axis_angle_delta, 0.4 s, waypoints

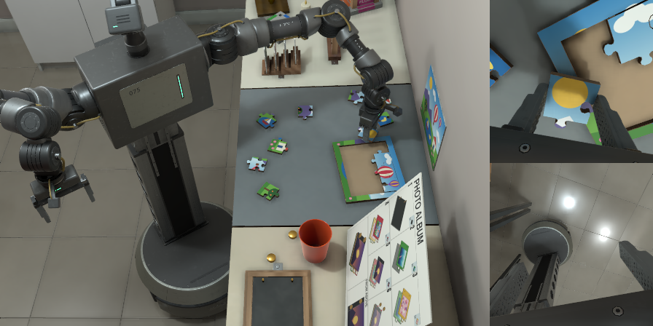R 413 -366 1358, 0 0 -100, 0 -100 0, 110. L 354 671 948, 0 -1 -100, 46 -89 0, 56. Base. Camera 1416 -296 2557, -57 25 -78, 49 87 -8

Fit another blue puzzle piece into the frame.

right position: 0.0 0.0 0.0
left position: 4.6 1.3 -0.2; rotation: 0.01 0.00 1.00 32.9; gripper: 5.0
base: 0.0 0.0 0.0
